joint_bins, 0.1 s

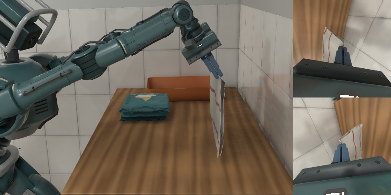R joints 113 -5 -81 13 -102 84 -72, 705 -103 297, 53 0 -85, -85 0 -53, 2. L joints 110 13 -75 31 74 -87 -73, 706 210 294, 52 0 -85, 85 0 52, 2. Torso joints 255. Base. Camera 588 -1308 564, -8 96 -27, 100 7 -3

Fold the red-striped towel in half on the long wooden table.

126 138 127 149 127 129 139 0 125 135 128 143 128 127 135 0 128 128 128 128
